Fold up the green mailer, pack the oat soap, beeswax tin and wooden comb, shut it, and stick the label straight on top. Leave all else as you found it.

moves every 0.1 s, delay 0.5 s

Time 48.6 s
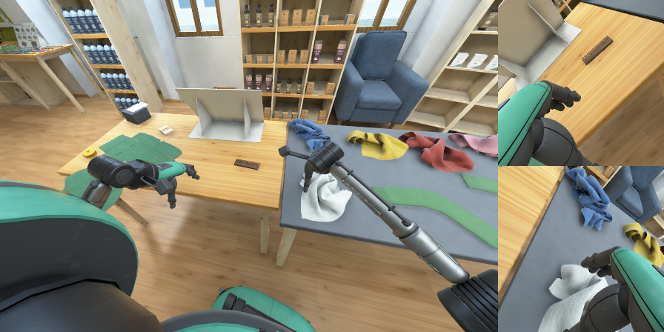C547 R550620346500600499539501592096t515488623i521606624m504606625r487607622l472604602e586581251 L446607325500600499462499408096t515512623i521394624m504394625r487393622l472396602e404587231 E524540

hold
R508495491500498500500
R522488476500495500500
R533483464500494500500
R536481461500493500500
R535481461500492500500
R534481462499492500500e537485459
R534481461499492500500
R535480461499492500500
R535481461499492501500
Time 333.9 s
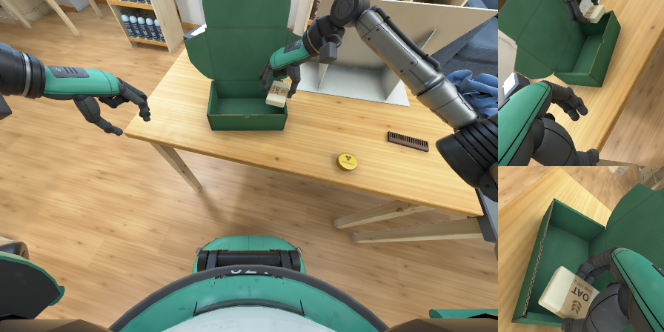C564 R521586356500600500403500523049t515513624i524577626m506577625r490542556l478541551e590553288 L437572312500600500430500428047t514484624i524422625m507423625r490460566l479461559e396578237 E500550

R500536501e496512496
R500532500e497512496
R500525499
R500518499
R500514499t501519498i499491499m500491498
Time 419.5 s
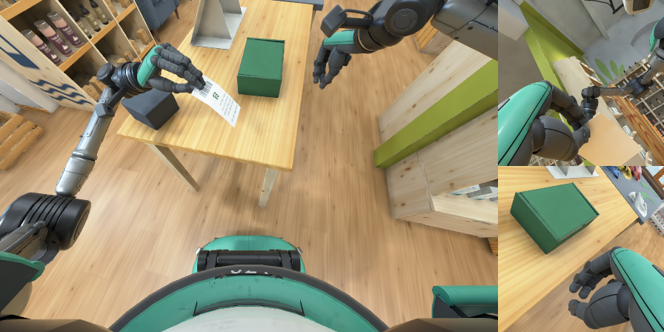C564 R550572348500600500482500598006t515536624i524558626m506558625r490540566l478539560e618535268 L476562327592534482467594507000t516455621i522445624m507447623r490457556l478459551e411580260 E500550

B504431559
B504433557
Lt499476488m498513493 B503437554
B502441550
B502448545
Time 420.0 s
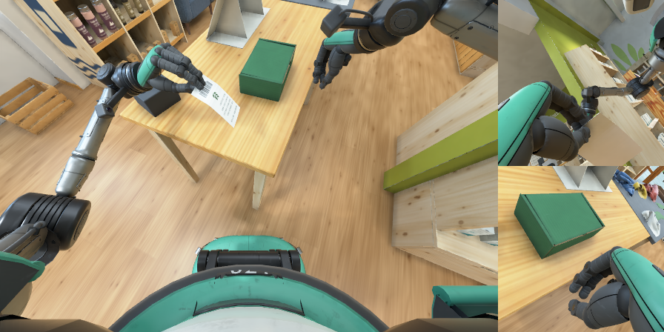C564 R550572348500600500482500598006t515536624i524558626m506558625r490540566l478539560e618535269 L476561327592534482466594507000t516455621i522445624m507447623r490457556l478459551e410580261 E500550

B502455538
B501464530
B500473523
B500483514
B500492507
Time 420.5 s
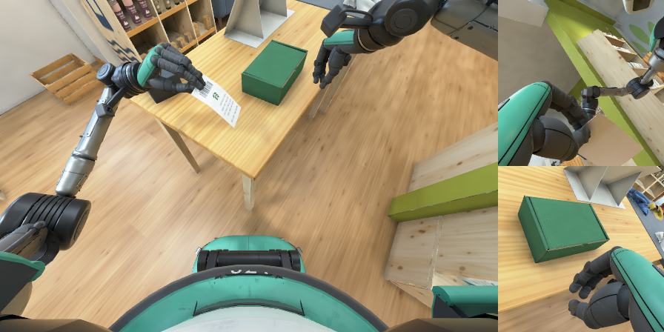C564 R550572348500600500482500598006t515536624i524558626m506558625r490540566l478539560e616535266 L476561327592534482466594507000t516455622i522446624m508447624r490457556l478459551e408580262 E500550

B501493507
B503486514
Lt500476486i498516492m496514491 B506474525
B508464535
B511454544
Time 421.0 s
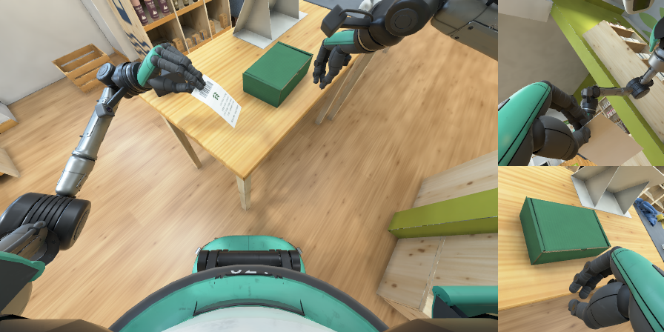C564 R550572348500600500482500598006t515536624i524558626m506558625r490540566l478539560e617535268 L476561327592534482466594507000t516455622i522446624m509447624r490457556l478459551e410580260 E500550

B513446552
B516440559
Li498515493 B517435565
B518431568
B518429570
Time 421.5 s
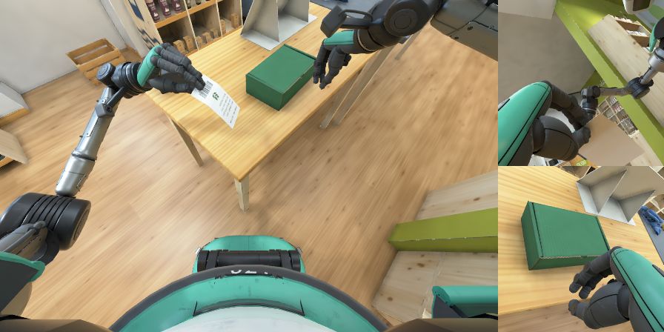C564 R550572348500600500482500598006t515536624i524558626m506558625r490540566l478539560e617535266 L476562327592534482467594507000t516455622i522446624m509447623r490457556l478459551e409580261 E500550

Li495511495m496515491 B519429570
B518430568
B517434565
Lt502476487i497514493 B515439560
B514446553
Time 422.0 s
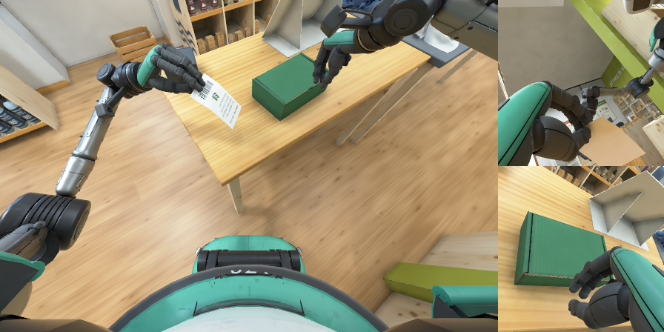C564 R550572348500600500482500598006t515536624i524558626m506558625r490540566l478539560e616535265 L476562327592534482467594507000t516456622i526447623m509447624r490457556l478459551e408580262 E500550

B511454545
B509463536
B506473526
B503484516
B501492507
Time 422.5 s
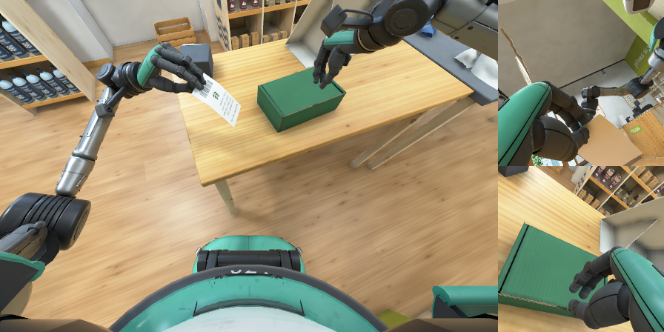C564 R550572348500600500482500598006t515536624i524558626m506558625r490540566l478539560e618535268 L476561327592534482466594507000t514455621i522446624m505447624r490457556l478459551e410580260 E500550

B500491505
L499499499 B500483509
B500472517
B500461522
B500452527
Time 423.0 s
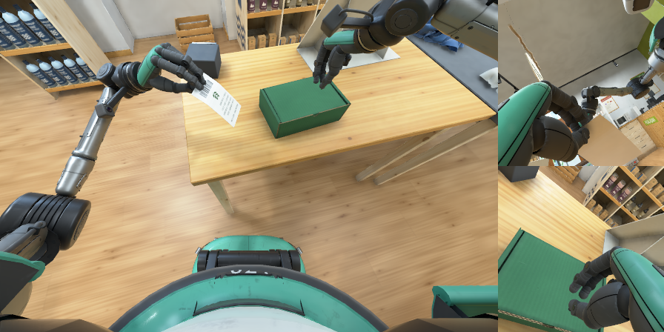C564 R550573348500600500482500598006t515536624i524558626m506558625r490540566l478539560e617535268 L476562327592534482466594506000t514455621i522446624m505447624r490457556l478459551e410580260 E500550

B501445532
Lt503476488i498515492m500515490 B502439536
B502434538
B501432539
Li496513493 B502432540
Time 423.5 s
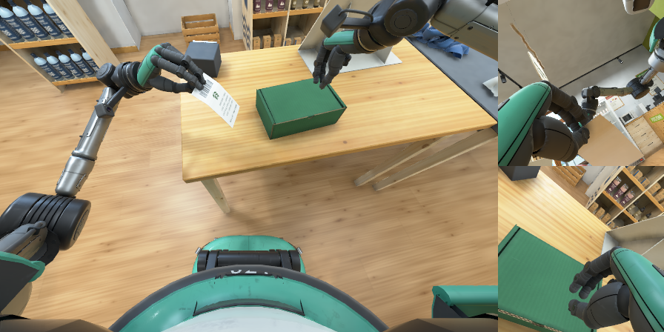C564 R550572348500600500482500598006t515536624i524558626m506558625r490540566l478539560e617535267 L476561327592534482467594507000t514455621i522446624m505447624r490457556l478459551e409580261 E500550

B502434539
B502437537
B501442533
B500449529
B500459524
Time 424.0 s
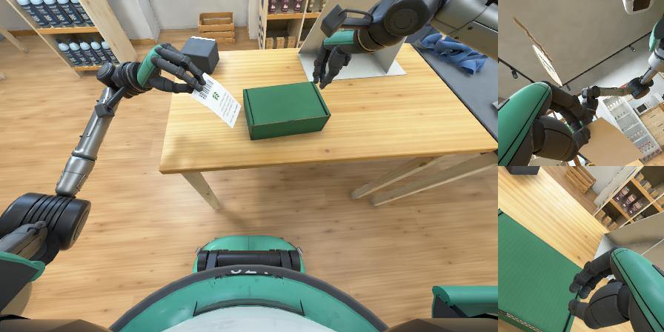C564 R550573348500600500482500598006t515536624i524558626m506558625r490540566l478539560e615535267 L476561327592534482466594507000t515456622i525447623m506447623r490457556l478459551e407580262 E500550

B500469519
Lt503475487 B500479512
B500490506
hold
hold
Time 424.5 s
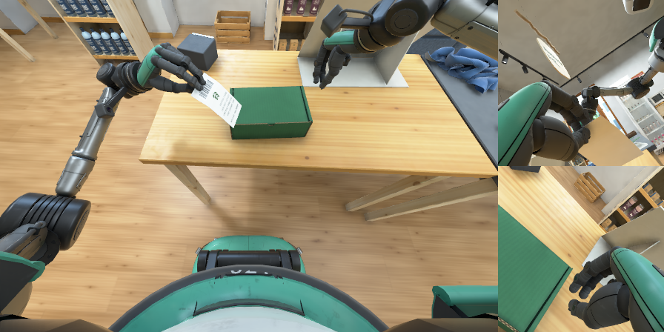C564 R549573348500600500482500598006t515536624i524558626m506558625r490540566l478539560e616535267 L476561327592534482466594507000t515456622i524447623m506447623r490457556l478459551e408580261 E500550

hold
hold
hold
hold
Lt504475487m498516490
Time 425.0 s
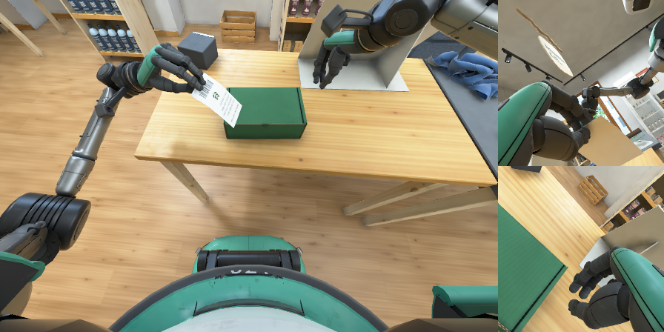C564 R550572348500600500482500598006t515536624i524558626m506558625r490540566l478539560e618535268 L476561327592534482466594507000t515456622i524447623m507447623r490457556l478459551e410580260 E500550

hold
hold
hold
L506501501500492500500
L512502501500485500500
